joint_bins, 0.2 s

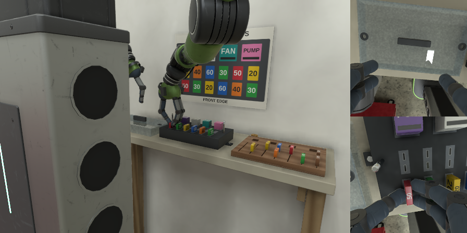R joints -42 10 74 27 -63 125, 410 117 913, 0 -12 -99, -2 -99 12, 5, tips 0 -11 143, 12 11 147, -12 11 147. L joints 27 -4 103 38 -112 72, 405 312 986, 4 1 -100, -1 -100 -1, 80, tips 0 50 145, 12 -48 147, -12 -48 147. Torso joints 834. Base. Camera -296 -344 1118, 83 52 -22, 54 -84 1

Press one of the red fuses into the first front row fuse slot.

129 126 137 127 122 131 13 128 128 128 128 128 128 128 128 128 128 128 128 128 128 128 163 128 128 128 128 128 128 128 128 128 128 128 128 128
